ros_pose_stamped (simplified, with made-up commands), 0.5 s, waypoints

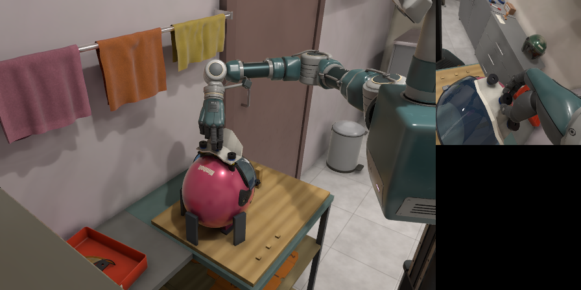R 484 -299 1096, 1 0 -100, -11 99 0, 19, tips 14 30 124, 23 63 125, 6 65 125, -10 42 56, -22 41 51. Base. Camera 330 646 1639, 14 -86 -50, -99 -16 0
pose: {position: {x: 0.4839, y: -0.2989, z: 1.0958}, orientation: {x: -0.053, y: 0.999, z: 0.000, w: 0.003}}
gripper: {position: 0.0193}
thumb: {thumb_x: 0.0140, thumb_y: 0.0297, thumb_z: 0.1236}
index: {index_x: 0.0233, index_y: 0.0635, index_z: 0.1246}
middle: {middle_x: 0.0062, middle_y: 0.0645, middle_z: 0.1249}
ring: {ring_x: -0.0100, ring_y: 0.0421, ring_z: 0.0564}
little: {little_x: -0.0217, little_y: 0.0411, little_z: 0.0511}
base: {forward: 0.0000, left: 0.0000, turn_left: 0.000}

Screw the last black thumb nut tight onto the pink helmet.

pose: {position: {x: 0.4829, y: -0.2982, z: 1.0962}, orientation: {x: 0.417, y: 0.909, z: 0.002, w: 0.001}}
gripper: {position: 0.0049}
thumb: {thumb_x: 0.0164, thumb_y: 0.0451, thumb_z: 0.1187}
index: {index_x: 0.0222, index_y: 0.0569, index_z: 0.1226}
middle: {middle_x: 0.0059, middle_y: 0.0546, middle_z: 0.1211}
ring: {ring_x: -0.0105, ring_y: 0.0416, ring_z: 0.0569}
little: {little_x: -0.0210, little_y: 0.0408, little_z: 0.0510}
base: {forward: 0.0004, left: 0.0002, turn_left: 0.000}
